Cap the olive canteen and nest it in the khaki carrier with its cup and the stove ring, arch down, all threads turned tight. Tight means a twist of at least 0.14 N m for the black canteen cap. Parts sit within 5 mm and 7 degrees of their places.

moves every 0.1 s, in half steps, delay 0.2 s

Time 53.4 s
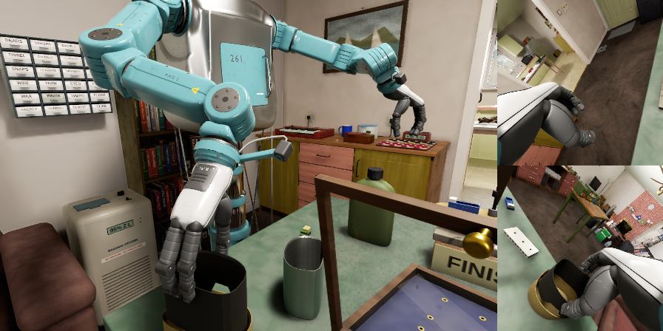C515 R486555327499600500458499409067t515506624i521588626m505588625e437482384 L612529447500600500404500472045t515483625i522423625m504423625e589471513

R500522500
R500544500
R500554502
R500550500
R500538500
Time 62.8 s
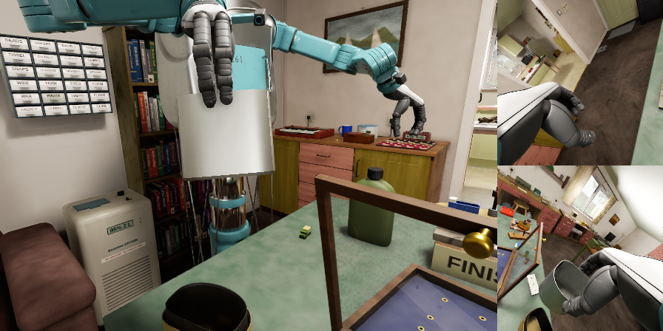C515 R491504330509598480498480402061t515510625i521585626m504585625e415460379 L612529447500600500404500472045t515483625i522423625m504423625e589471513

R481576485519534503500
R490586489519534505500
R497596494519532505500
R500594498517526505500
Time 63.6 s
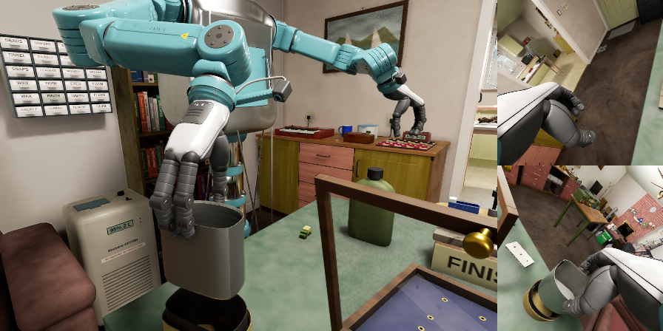C515 R487538327499600501459500409061t515510625i521585626m504585625e431474380 L612529447500600500404500472045t515483625i522423625m504423625e589471513

hold
hold
hold
R498516500499500496500
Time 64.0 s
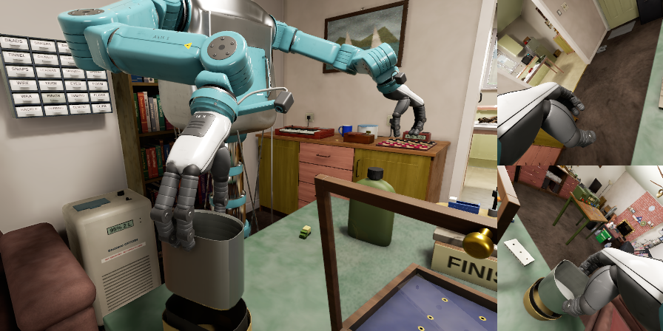C515 R487538327499600500460500409061t515510625i521585626m504585625e432474380 L612529447500600500404500472045t515483625i522423625m504423625e589471513

R498532500
R496534501
R500524500498498498500e502504502
R500520500
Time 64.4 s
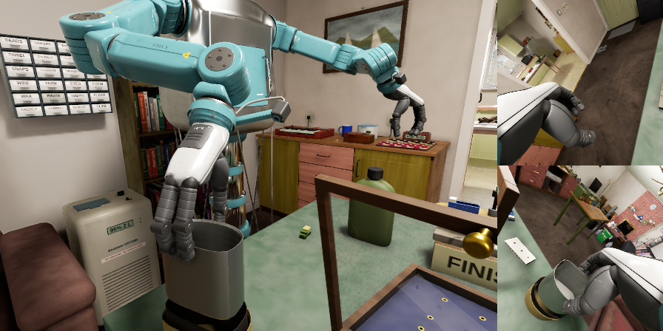C515 R486544327501600500460501409061t515510625i521585626m504585625e432476381 L612529447500600500404500472045t515483625i522423625m504423625e589471513

R500516500
hold
hold
R500498500
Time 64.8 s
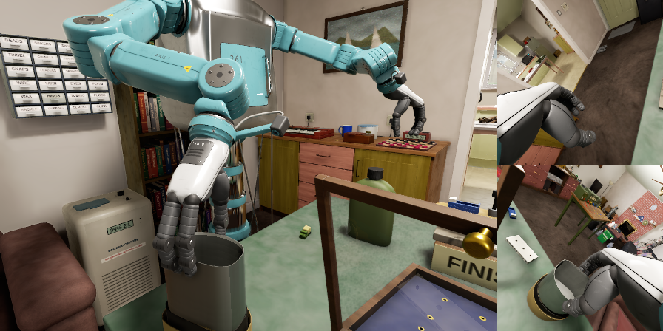C515 R487547327502600499460500408061t515510625i521585626m504585625e432477381 L612529447500600500404500472045t515483625i522423625m504423625e589471513

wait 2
R500526500
R500554500
R500570502
R500566500500500500500
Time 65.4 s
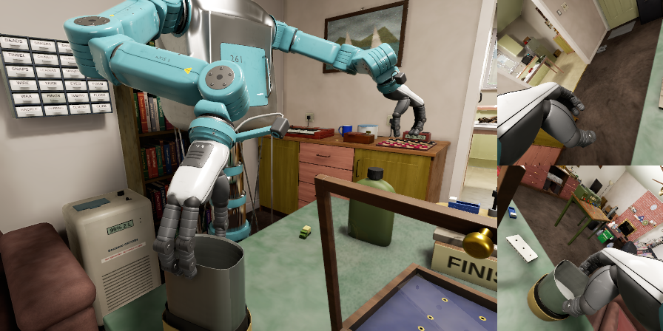C515 R487553327502600500460500408061t515510625i521585626m504585625e434479382 L612529447500600500404500472045t515483625i522423625m504423625e589471513

R500552500
R500532500
R500514500
hold
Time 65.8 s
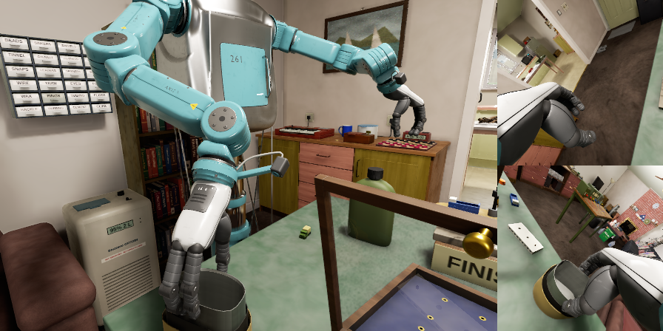C515 R487563327502600500460501408061t515510625i521585626m504585625e439484385 L612529447500600500404500472045t515483625i522423625m504423625e589471513

R500500502
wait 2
R500502500500502500500t501510500i499494500m500496500
Rt499500500i500499500m500499500
R500500500t500499500i500501500m500501500
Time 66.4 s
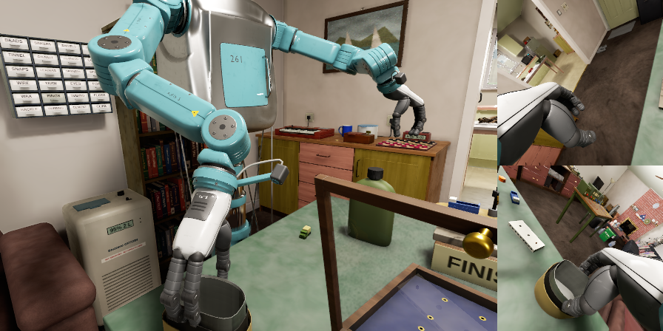C515 R487564327502600500460500408061t515510625i521585626m504585625e439485385 L612529447500600500404500472045t515483625i522423625m504423625e589471513

Rt500499500i500502500m500502500
R500496500t500499500i500502500m500503500
R502492502t500498500i500503500m500503500
R505476503500498498500t500492500i500508500m500507500
R512462510498492498500t500502500i500498500m500497500
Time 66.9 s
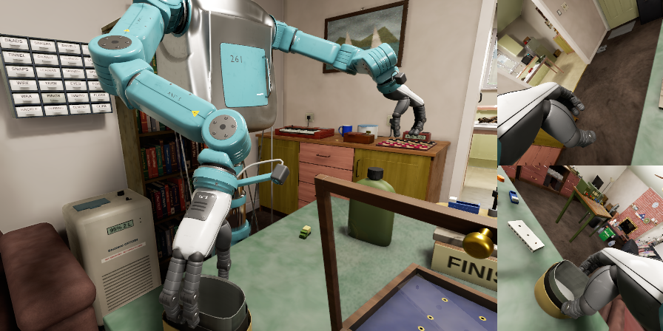C515 R487564327502600500459500409067t515506625i521588626m504589626e439484385 L612529447500600500404500472045t515483625i522423625m504423625e589471513

R529452528495484497500t500510500i500490500m500489500e472478488
R550452547491474493500t500510500i500490500e474480490
R562460557489468492500t500508500i500491500m500495500
R567470562489466492500t500502500i500496500m500496500
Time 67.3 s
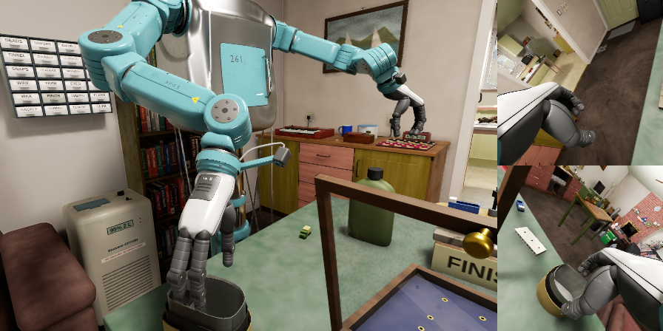C515 R491556331504600497467499406059t515510625i521584626m504583626e434481383 L612529447500600500404500472045t515483625i522423625m504423625e589471513

R569478562489466494500t500502500i500497500
R569478562487466494500i500497499
R571478564487466494500t501511499i500491499m500496499
R571478566487466496500t500502500i500498500m500499500e518504501
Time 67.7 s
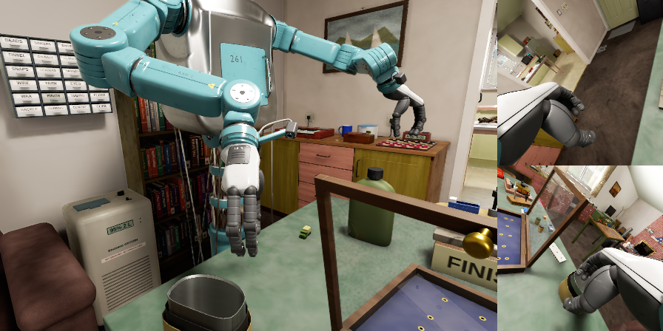C515 R507549345512599489494489401048t515514625i521578625m504578626e433482384 L612529447500600500404500472045t515483625i522423625m504423625e589471513

R571476566489464498500t500499500i500503501m500501500
R573474563490464500500i500505500
R575476565492464503500
R577474565493464505500e545502501
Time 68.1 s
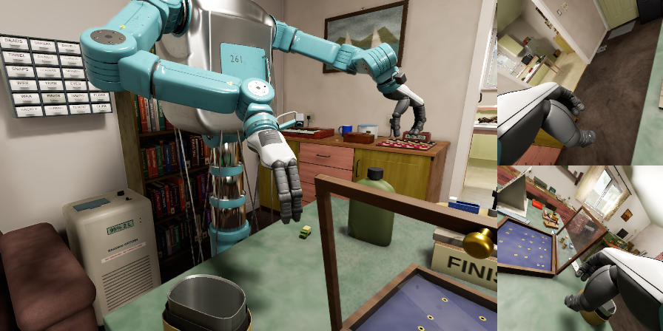C515 R520544357517597485515482403045t515517625i521576626m504577625e438483384 L612529447500600500404500472045t515483625i522423625m504423625e589471513

R577474565495464507500e551496500
R575476565497464509500e553494502
R575476563500464510500e555492503
R573474561502464512500e559488505
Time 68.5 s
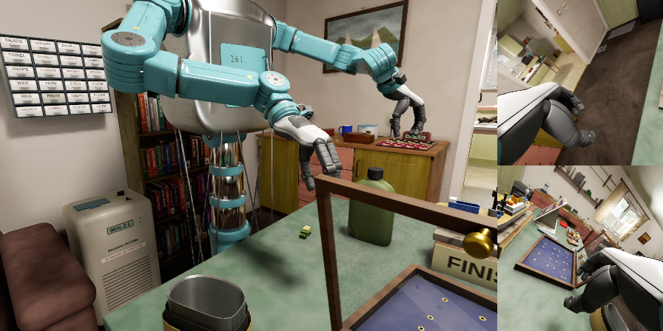C515 R538538372516597485544479413047t515516625i521578625m504578625e448483385 L612529447500600500404500472045t515483625i522423625m504423625e589471513

R573476561504466514500e561484504
R572476559506466513500e564482508
R572476557506466513500e564480510
R572476557508466513500e565478514
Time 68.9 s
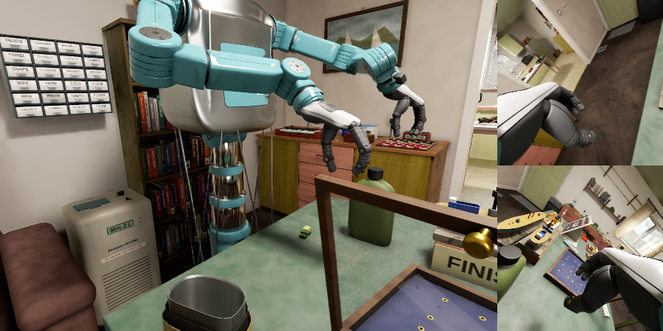C515 R553533385510599490566486426047t515516625i521578625m504578625e462480386 L612529448500600500404500472045t515483625i522423625m504423625e589471513

R570480560510466513500e568478520
R568484556510468511500e565480524
R554506544507474509500e551490526
R537526531505482505500e536502525
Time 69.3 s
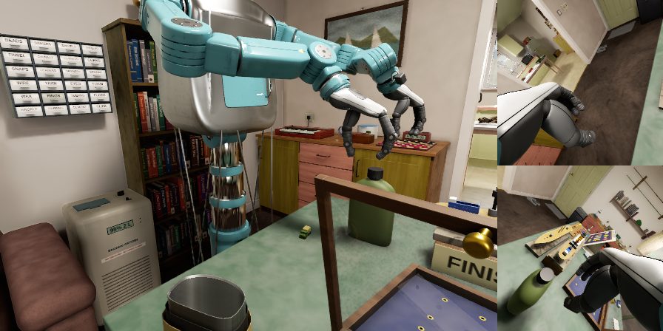C515 R566529396503600497581495442047t515516625i521578625m504578625e476475390 L612529447500600500404500472045t515483625i522423625m504423625e589471513

R519524515502490502500
hold
R500500500
hold
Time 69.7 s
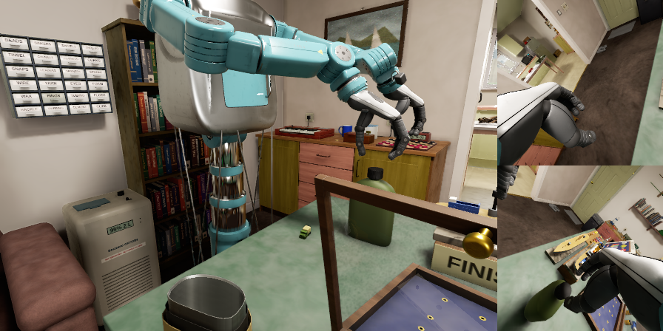C515 R572533402500600500588500452047t515516625i521578625m504578625e481476393 L612529447500600500404500472045t515483625i522423625m504423625e589471513

hold
R500526500
R500550498t500503500i500498500m500497500
R498558498t500505499m500499499
R498548500t500512498i500494499m500497499
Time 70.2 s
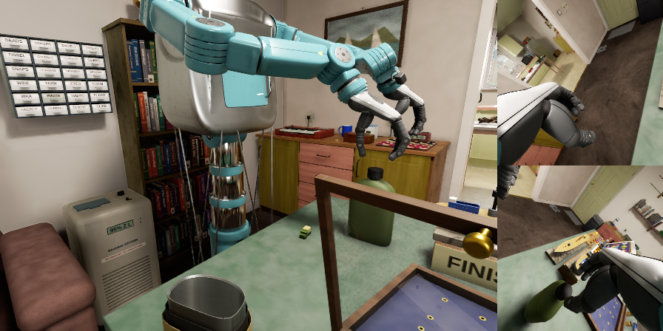C515 R572536402500600500587500452047t515516625i521578625m504578625e480478395 L612529447500600500404500472045t515483625i522423625m504423625e589471513

R500528500t500501500i500499500m500499500
Rt500506499i500496500m500497500
Rt500495501i500501501m500500501
Rt500500501i500499500m500498500
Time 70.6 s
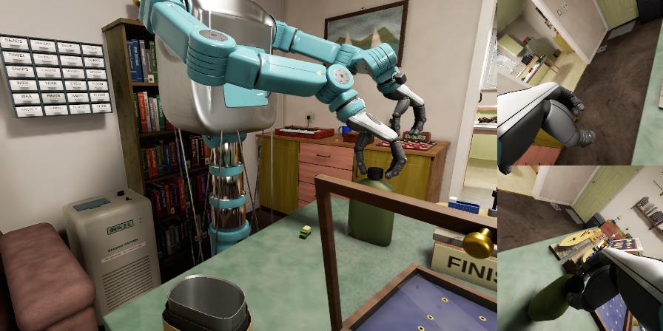C515 R572544402500600500587500452035t515524624i521573625m504574625e481481397 L612529447500600500404500472045t515483625i522423625m504423625e589471513

Rt500497500i500496500m500496500
Rt500499500m500495500
Rt500499500i500496500m500495500
Rt500501500i500501500m500501500
Rt500507499i500497499m500500499
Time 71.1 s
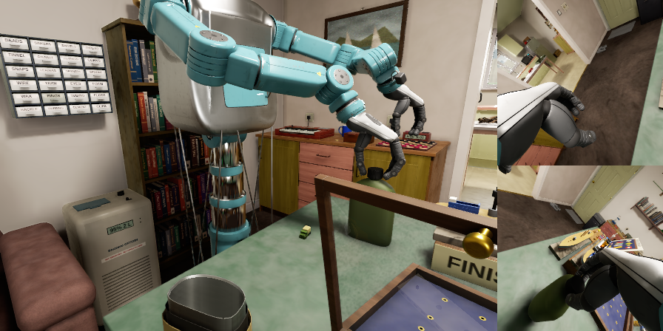C515 R572544402500600500587500452034t515521624i521570625m504570625e481481397 L612529447500600500404500472045t515483625i522423625m504423625e589471513

Rt501515497i500492498m500497499
Rt502520495i500488497m500494498
Ri499488497m500494499
Rt502517495i499486497m500495499
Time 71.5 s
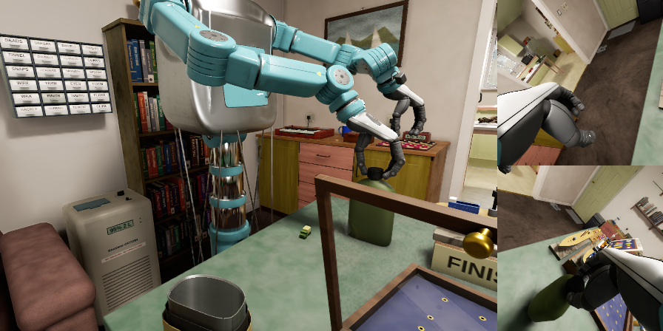C515 R572544402500600500587500452027t515526624i521569625m504568624e480481397 L612529447500600500404500472045t515483625i522423625m504423625e589471513

hold
Rt502518495i500485496
hold
Rt502517495i499486496m500498499
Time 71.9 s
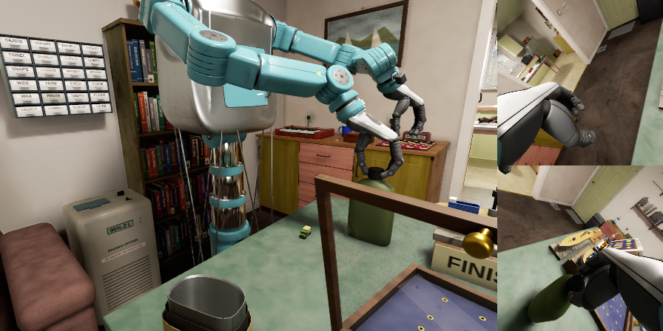C515 R572544402500600500587500452025t515527623i521568625m504565624e480481397 L612529447500600500404500472045t515483625i522423625m504423625e589471513

Rt502516496i499488497
R498494498t503517495i499486496
R495474495t503518495m501497499
R486454486t503519495i499485496m501496499
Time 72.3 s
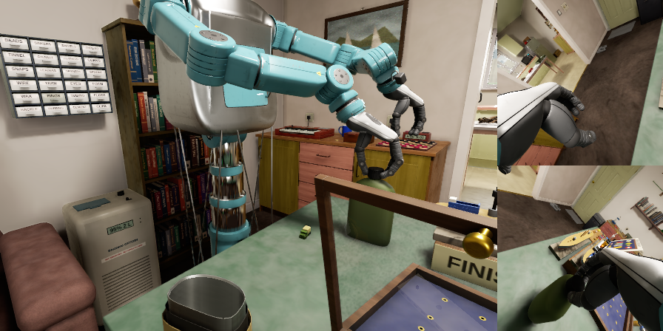C515 R572544402500600500587500452025t515527624i521568625m504565624e480481397 L612529447500600500404500472045t515483625i522423625m504423625e589471513

R462442467500498500500e460470454
R442446451502496500500e438468443
R429456436502494500500e422470444
R422466431502494500500e416474453
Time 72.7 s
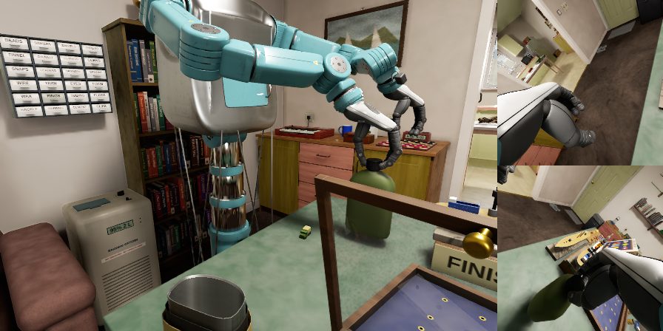C515 R567535397500600500588500452025t515527624i522568625m504565624e472476388 L612529448500600500404500472045t515483625i522423625m504423625e589471513

R420470430500494500500e412470457
R420474432500494500500
R420474432500494500500
R420472432
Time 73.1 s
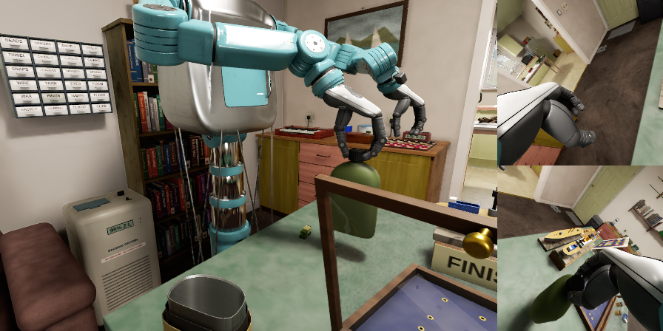C515 R551528383501600500590499456025t515527624i521568625m504565624e454470379 L612529447500600500404500472045t515483625i522423625m504423625e589471513

R422472431502496500500
R422472431502494500500
R422472431500494500500
R420472432500494500500
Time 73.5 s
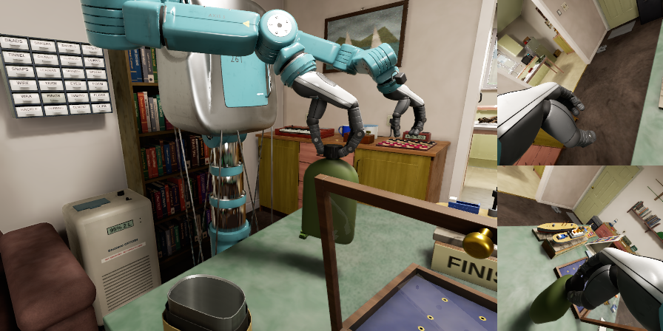C515 R534523369501600501591499460025t515527624i521568625m504565624e437464376 L612529447500600500404500472045t515483625i522423625m504423625e589471513

R420472430500494502500
R420472430500494500500e438466506
R422472431500496500500e446468506
R420474432500496500500e449474510
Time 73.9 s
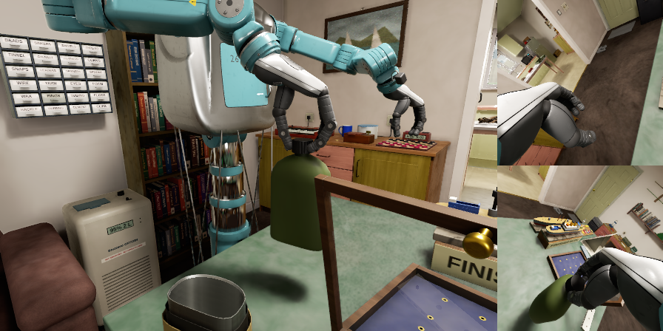C515 R516516352501600501593499464025t515527624i521568625m504565624e422458376 L612529447500600500404500472045t515483625i522423625m504423625e589471513

R420474432500494500500e457482511
R420474430500494500500e465482510
R420476432500494500500
R427486437500494500500
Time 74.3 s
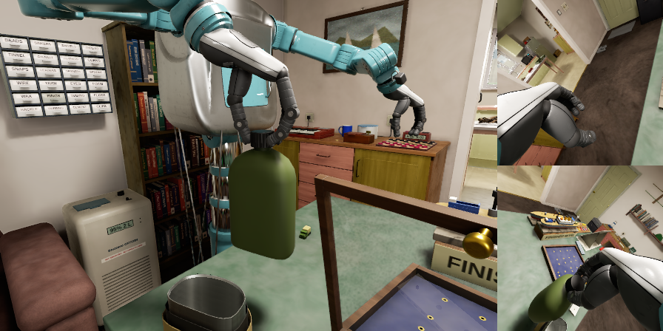C515 R501512339502600501594498467025t515527624i521568625m504565624e413453378 L612529447500600500404500472045t515483625i522423625m504423625e589471513

R443510450
R462526467
R484518486
hold
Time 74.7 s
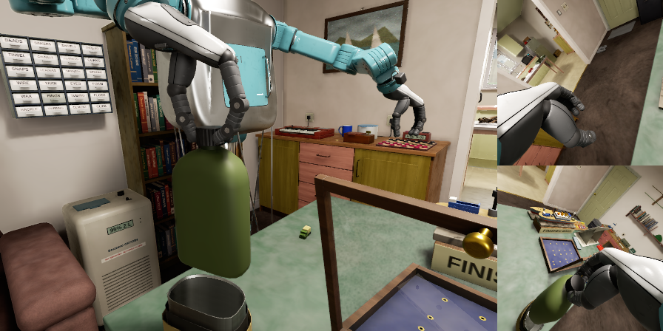C515 R487512327502600501595498470025t515527624i521568625m504565624e411453379 L612529447500600500404500472045t515483625i522423625m504423625e589471513

R502498502
Rt504518495i499484495
hold
R500498500
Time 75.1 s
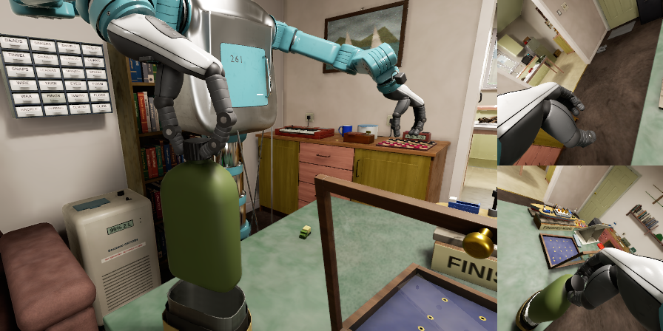C515 R486513327502600501595498470025t515527624i521568625m504565624e411453379 L612529447500600500404500472045t515483625i522423625m504423625e589471513

hold
hold
hold
R500498500500498500500
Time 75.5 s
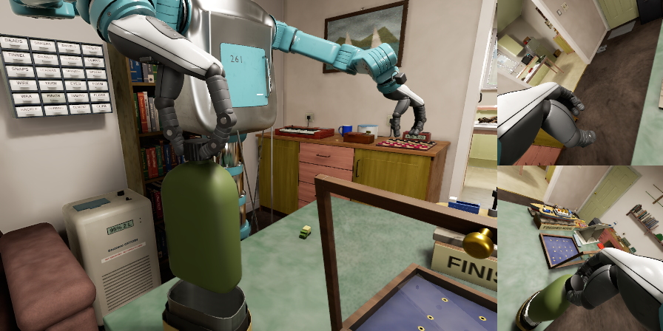C515 R486513327502600501595499470025t517527624i521568625m504565624e411453379 L612529447500600500404500472045t515483625i522423625m504423625e589471513

hold
R500498500500500500500
hold
R500500500
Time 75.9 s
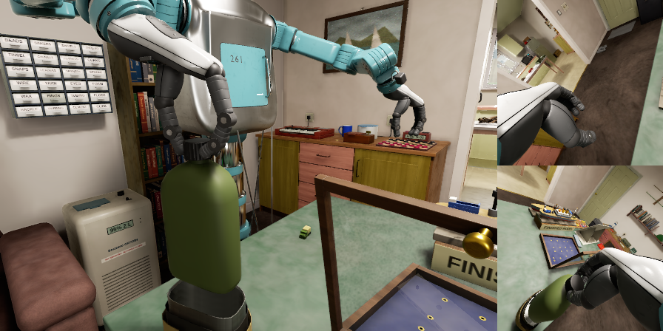C515 R486513326502600501596499471025t517527624i521568625m504565624e411453379 L612529447500600500404500472045t515483625i522423625m504423625e589471513

R500512498
R499528496502500500500
R497532496504500499500
R498526498t501519494
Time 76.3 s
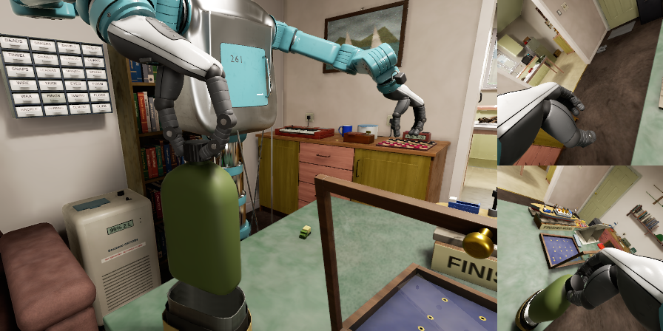C515 R486515326502600501596499471025t517527624i521568625m504565624e412454379 L612529447500600500404500472045t515483625i522423625m504423625e589471513

R500520500
R500518500
R500510500
hold
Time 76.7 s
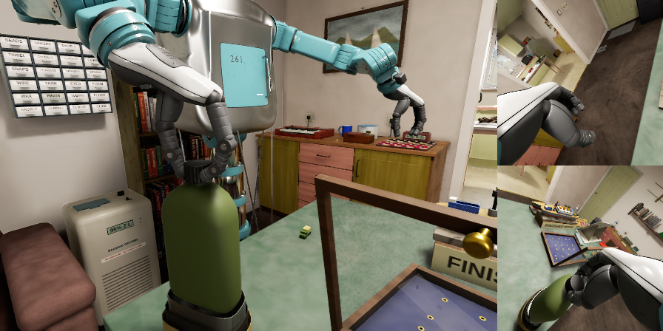C515 R486521326502600503596499471024t515527624i521568625m504565624e413457379 L612529447500600500404500472045t515483625i522423625m504423625e589471513

hold
hold
R498520500
R500544500
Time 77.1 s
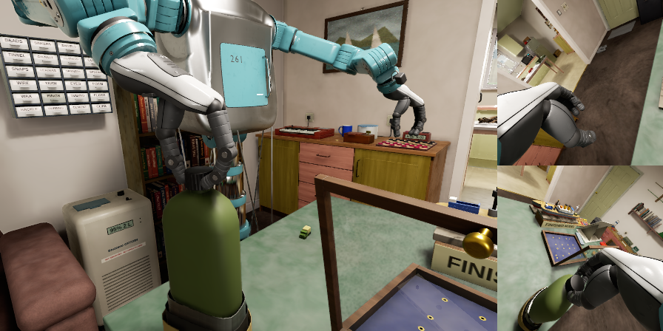C515 R486522326502600503596499471024t515527624i521568625m504565624e413457379 L612529447500600500404500472045t515483625i522423625m504423625e589471513

R500560500
R500562500
R500560500
R500552500
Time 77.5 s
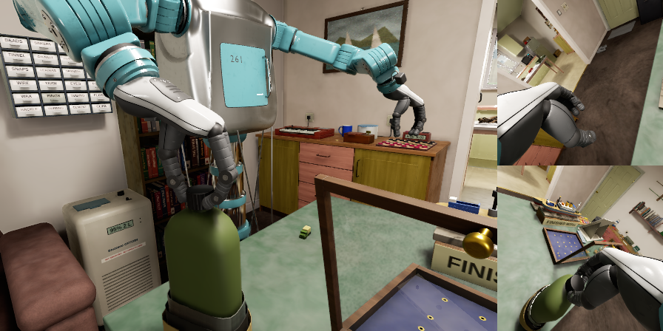C515 R486533326502600503596499471024t515527624i521568625m504565624e416462379 L612529447500600500404500472045t515483625i522423625m504423625e589471513

R500538500
R500524500
hold
hold
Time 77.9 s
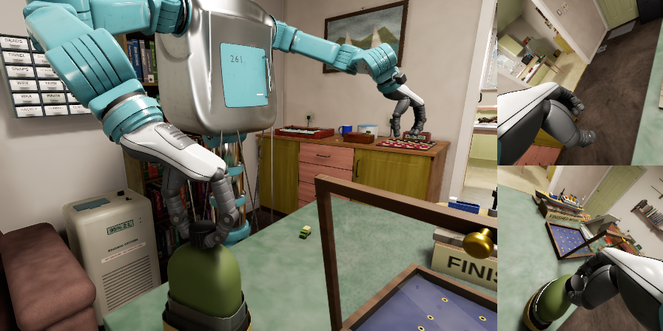C515 R486542326502600503596499471024t515527624i521568625m504565624e419467380 L612529447500600500404500472045t515483625i522423625m504423625e589471513

hold
R500500500
hold
Rt502509498i499492498m500498500
Rt500499500i500499500m500499500
Ri500501500m500501500
Rt500499500i500502500m500502500
R500498500t500499500i500502500m500503500
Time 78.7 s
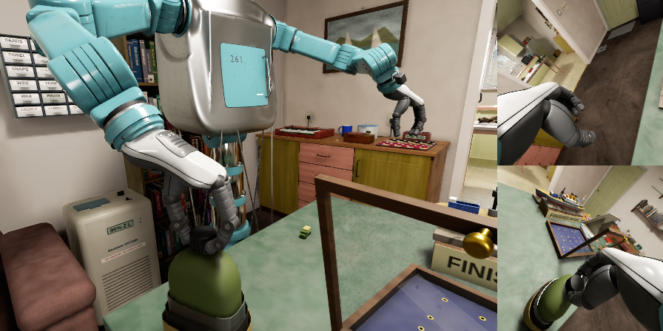C515 R486542326502600503596499471028t515525624i522570625m504566625e419467380 L612529447500600500404500472045t515483625i522423625m504423625e589471513

R500494500t500498500i500503500m500503500
R498484500t500492500i500507500m500509500e492484499
R498470502498500498500t500493500i500505500e485476496
R496450513494500499500
R489432532489500498500m500503501
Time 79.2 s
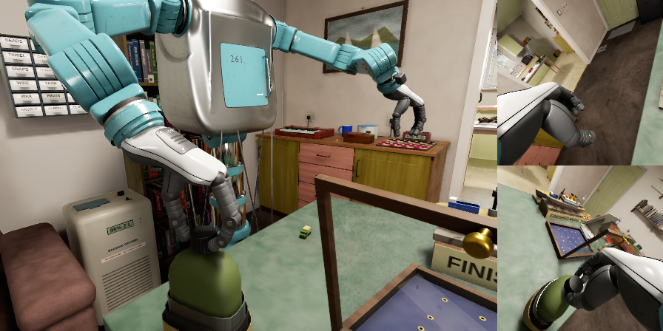C515 R486539326503600502596498471041t515519624i522576626m504574625e418464379 L612529447500600500404500472045t515483625i522423625m504423625e589471513

R481420548483500497500
R477422562479500495500
R478430566479500493500
R483442559481500493500
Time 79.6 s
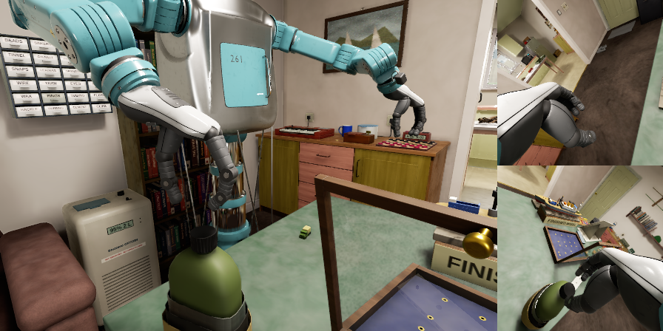C515 R483526332504600492595494471044t515517624i522576626m504577626e403452383 L612529447500600500404500472045t515483625i522423625m504423625e589471513

R490460540487498496500
R497482519
hold
hold
